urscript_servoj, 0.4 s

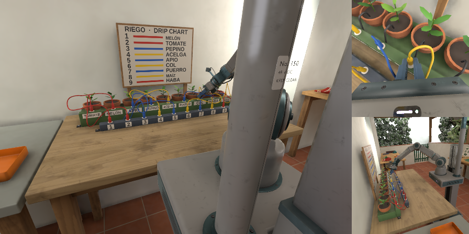R joints 45 54 28 78 31 39 -93, 724 -192 103, 54 45 -71, 64 -77 0, 13. Torso joints 507. Base. Camera -228 299 367, 88 -30 -36, -32 -95 1
servoj([0.7810, 0.9422, 0.4912, 1.3539, 0.5444, 0.6823, -1.6165])
rq_move(226)
set_torso([0.507])
set_base([0.000, 0.000, 0.0000])

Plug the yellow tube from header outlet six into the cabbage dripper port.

servoj([0.7805, 0.9517, 0.4910, 1.3555, 0.5429, 0.6757, -1.6208])
rq_move(254)
set_base([0.000, 0.000, -0.0001])
